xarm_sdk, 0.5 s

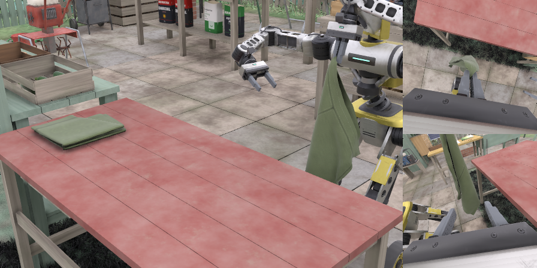R 370 -260 967, 19 87 -46, 98 -21 0, 66. L 387 70 1141, 31 1 -95, 1 -100 0, 5. Base. Camera 1834 1009 1609, -60 -69 -40, -74 67 -3
right.set_servo_cartesian([370.4, -260.2, 967.2, -179.7, -62.6, 77.4])
right.set_gripper_position(513)
left.set_servo_cartesian([387.0, 70.4, 1140.8, -179.8, -18.3, 0.5])
left.set_gripper_position(36)
base.move(0.0, 0.0, 0.0)

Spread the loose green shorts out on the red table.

right.set_servo_cartesian([370.2, -260.2, 967.3, -179.7, -62.6, 77.4])
left.set_servo_cartesian([386.8, 70.4, 1141.6, -179.8, -18.5, 0.4])
left.set_gripper_position(0)
base.move(0.1, 0.0, 0.0)
